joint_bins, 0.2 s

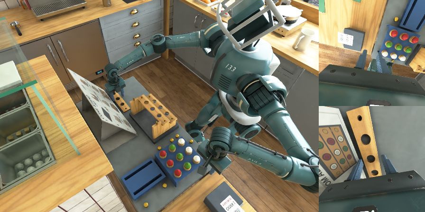R joints 83 20 -102 39 -82 76 -94, 629 -242 27, 0 1 -100, -93 -38 -1, 54. L joints 134 89 -118 122 99 -102 58, 328 390 217, 1 0 -100, 41 -91 0, 29. Torso joints 420. Base. Camera 574 653 966, -14 -62 -77, -97 24 -1

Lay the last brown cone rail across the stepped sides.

124 126 128 124 128 125 126 125 128 128 128 128 128 128 128 67 128 128 128 128
